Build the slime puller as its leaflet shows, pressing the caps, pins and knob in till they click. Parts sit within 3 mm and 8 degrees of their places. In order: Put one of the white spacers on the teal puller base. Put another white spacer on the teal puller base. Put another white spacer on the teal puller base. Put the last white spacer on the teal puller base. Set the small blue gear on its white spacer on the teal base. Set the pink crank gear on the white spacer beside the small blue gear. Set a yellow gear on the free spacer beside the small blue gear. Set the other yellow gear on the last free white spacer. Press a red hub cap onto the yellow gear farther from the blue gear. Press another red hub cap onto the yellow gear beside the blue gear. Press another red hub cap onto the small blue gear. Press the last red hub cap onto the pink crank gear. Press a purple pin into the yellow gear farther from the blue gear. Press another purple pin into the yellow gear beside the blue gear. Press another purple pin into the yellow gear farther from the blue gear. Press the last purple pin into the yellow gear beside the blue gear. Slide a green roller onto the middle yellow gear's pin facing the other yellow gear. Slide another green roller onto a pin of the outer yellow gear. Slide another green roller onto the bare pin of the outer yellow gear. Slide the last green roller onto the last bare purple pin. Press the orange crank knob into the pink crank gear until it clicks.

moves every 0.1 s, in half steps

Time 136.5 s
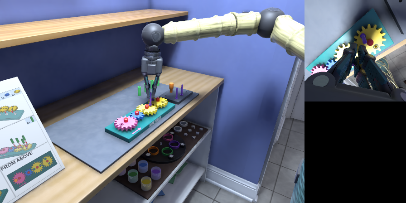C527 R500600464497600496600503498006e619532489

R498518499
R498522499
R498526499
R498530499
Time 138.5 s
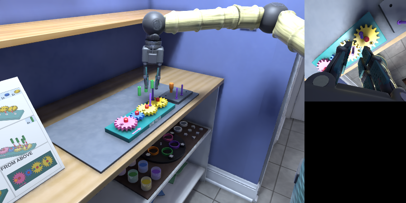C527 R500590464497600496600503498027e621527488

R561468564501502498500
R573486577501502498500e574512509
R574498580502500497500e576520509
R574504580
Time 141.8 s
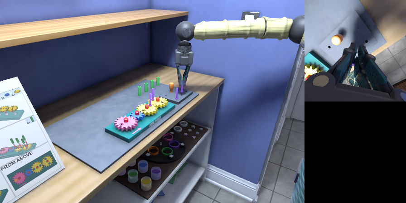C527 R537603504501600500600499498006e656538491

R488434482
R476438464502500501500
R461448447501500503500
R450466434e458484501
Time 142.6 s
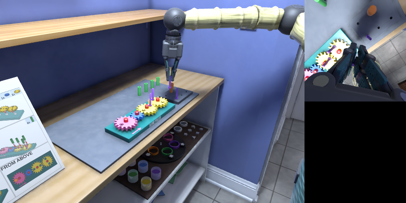C527 R519588479497600503600503497006e641529490

R458526442
R473534462
R485538480499500502500e485520504
R493530493
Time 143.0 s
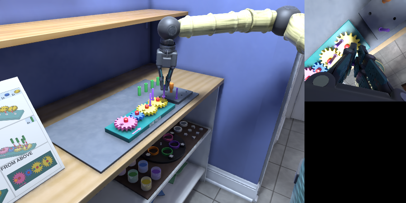C527 R514594472496600503600504497006e634531490

R498518499
R499506497
R499500497
hold
hold
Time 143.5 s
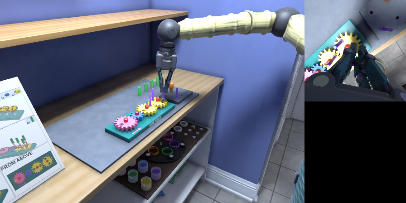C527 R514597472496600503600504498006e634532491

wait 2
R498500499
R498504499
R498506499
R498508499
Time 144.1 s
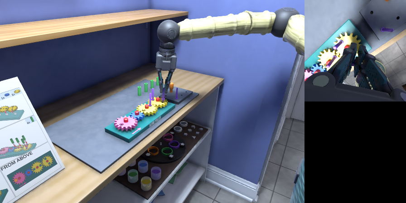C527 R514598472496600503600504498006e634532491

R498508499
R498510499
R498510499
R498512499
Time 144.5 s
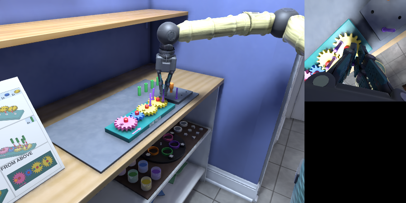C527 R513599472496600503600504498006e633533491

R498514499
R499516502
R499518502
R497520501502500501500
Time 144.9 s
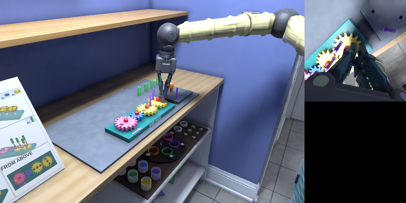C527 R513600472496600502600504498006e633533491

R497522501
R499522502
R497526501
R497502501500500500500
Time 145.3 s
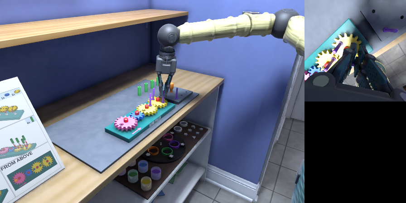C527 R513601472495600503600505498006e634533491

R499502502
hold
hold
hold
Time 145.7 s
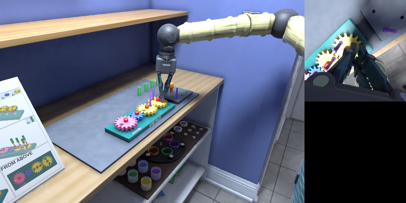C527 R513601472495600502600505498006e634533491

hold
R498502499502500501520
R498500499
hold
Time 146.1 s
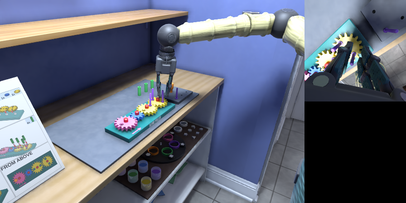C527 R513601472495600503600505498027e634533491

R500496500
R501484498
R501468498
R503444502499500497500
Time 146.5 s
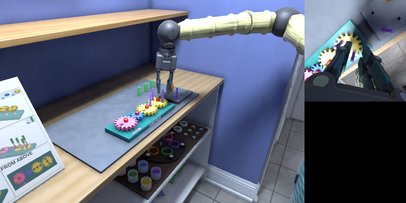C527 R513598472495600503600505498027e634532491

R509428511
R528438534499500497500
R547460559498500496500
R559490577498500496500e554516503
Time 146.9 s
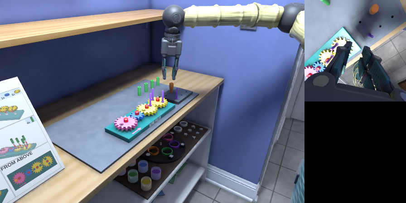C527 R521585482497600502600503498027e640528490

R559518580498500496500e553528505
R544546559498500496500
R528558536
R515556517502500497500
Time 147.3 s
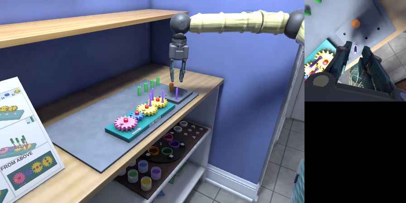C527 R529593493499600500600501498027e649534491

R505542506
R500520500
R498506499500500500500
R499500497
hold
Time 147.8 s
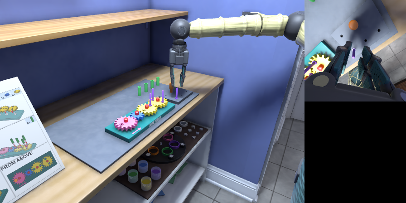C527 R530599494500600501600500498027e650535491

R498502499
R498512499
R498526499
R500530500
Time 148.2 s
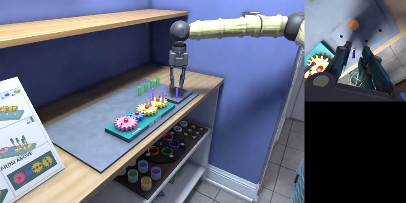C527 R530601494500600501600500498027e649536491

R501528498
R499520497
R499514497
hold
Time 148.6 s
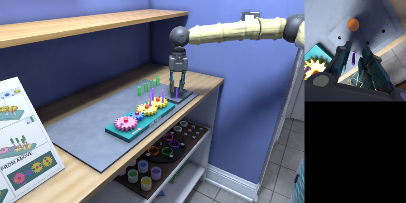C527 R530607494500600501600500498027e649538491

hold
hold
R498498499500500500473
hold
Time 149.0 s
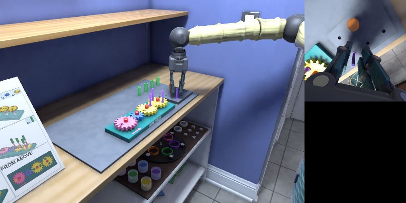C527 R530607494500600501600500498025e649538492

hold
hold
hold
hold
R501488498
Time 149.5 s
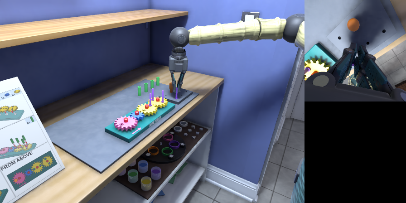C527 R530607494500600501600500498006e649538492

R501468498
R498446496500498500500
R493430493501496498500e492480497
R482424483501492498500
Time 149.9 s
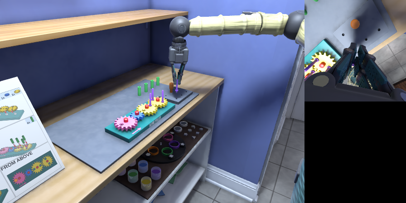C527 R530597493501600501600499500006e649535491

R470422470501488498500
R457430453501486498500
R444448440502486497500
R436466434502484497500
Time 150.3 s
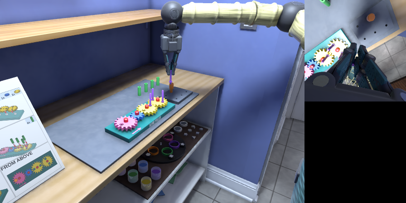C527 R519581482502600502599498511006e639527490

R433482432501482498500e425482492
R434494430501484498500e425490492
R432502429501484498500
R431510428501484498500
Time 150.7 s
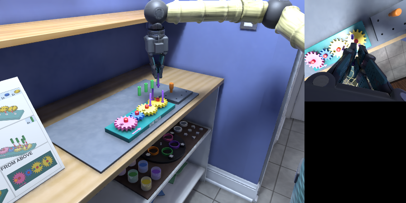C527 R504580467504600504597496524006e622523487

R434522430501484498500
R443534439500486500500
R452548450500488500500
R466554465502490501500
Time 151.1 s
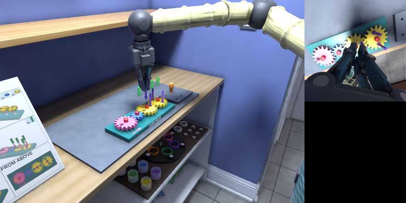C527 R492589454504600505594494534006e606523484

R480552479502492501500
R491540492
R497526498
R498512499
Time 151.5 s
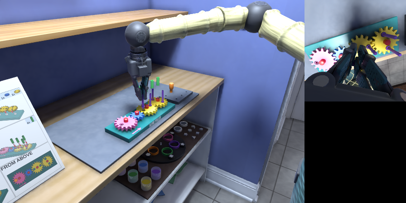C527 R490597452504600505593495536006e602526484

R501504498
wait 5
R500500500
hold
hold
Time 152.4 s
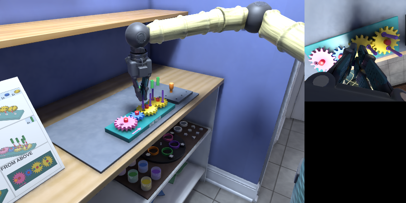C527 R490597452504600505593495536006e602527484

hold
R500500500
R500502500
R498506499e501512503
R498508499
R500510500
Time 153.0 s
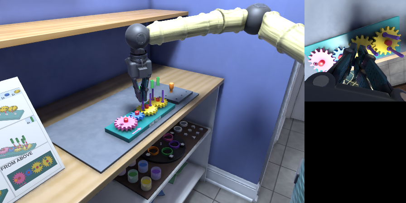C527 R490598452504600505593495536006e602528484

R500510500
R502512501500498500500
R502516501
R502520501
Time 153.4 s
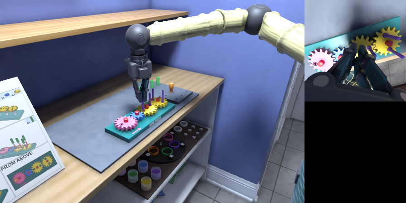C527 R490599452503600505593495537006e602529484

R502526501
R501530503
R499502502
hold
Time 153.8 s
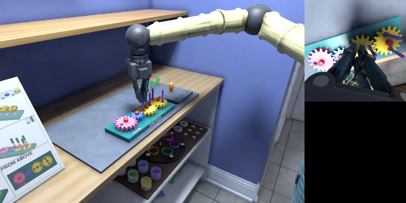C527 R490599452504600504593495537006e602529484

hold
hold
hold
hold
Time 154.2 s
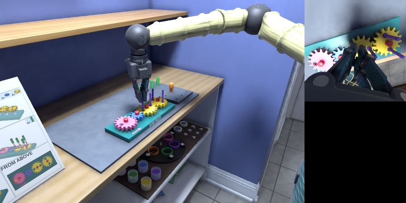C527 R490599452503600505593495537006e602528484

R502498501
R501492498
R501490498
R498492499
